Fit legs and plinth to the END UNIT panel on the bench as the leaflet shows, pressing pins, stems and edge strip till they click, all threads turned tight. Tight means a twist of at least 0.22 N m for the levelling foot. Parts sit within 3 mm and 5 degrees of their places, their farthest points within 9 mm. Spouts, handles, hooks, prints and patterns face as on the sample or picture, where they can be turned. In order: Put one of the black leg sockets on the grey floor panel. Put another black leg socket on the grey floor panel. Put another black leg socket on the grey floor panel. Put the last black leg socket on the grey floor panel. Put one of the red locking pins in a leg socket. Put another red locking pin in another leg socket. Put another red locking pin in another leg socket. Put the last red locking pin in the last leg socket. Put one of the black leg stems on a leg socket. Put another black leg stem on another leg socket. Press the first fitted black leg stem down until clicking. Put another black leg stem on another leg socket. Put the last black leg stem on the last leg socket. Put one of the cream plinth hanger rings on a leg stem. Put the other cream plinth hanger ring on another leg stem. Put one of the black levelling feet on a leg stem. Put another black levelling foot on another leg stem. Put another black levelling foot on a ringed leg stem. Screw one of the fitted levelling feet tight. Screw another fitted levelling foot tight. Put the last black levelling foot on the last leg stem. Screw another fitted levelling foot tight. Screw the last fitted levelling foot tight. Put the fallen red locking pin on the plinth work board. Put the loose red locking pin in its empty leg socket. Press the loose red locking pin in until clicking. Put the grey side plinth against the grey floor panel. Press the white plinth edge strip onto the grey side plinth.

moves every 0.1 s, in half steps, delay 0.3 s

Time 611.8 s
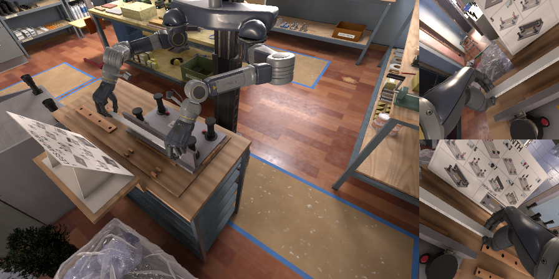C548 R385643428499600498442498419016t515531625i523562625m506562626r490543556l478542551e379617522 L467643369499600498559502581016t515469624i523438625m506438625r490458556l478459551e559588415

R508512509 L508512506e510526498
R502510504 L503508503e504514498
R502506504 L503504503e497508497
hold
hold
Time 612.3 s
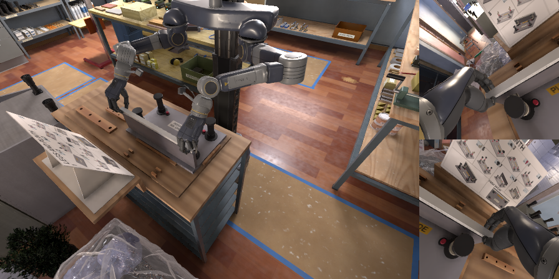C548 R394645435499600498441498419016t515531625i523562625m506562626r490543556l478542551e378619526 L474645375499600498559502581016t515469624i523439625m506438625r490458556l478459551e568591417

L502500501
hold
hold
hold
hold
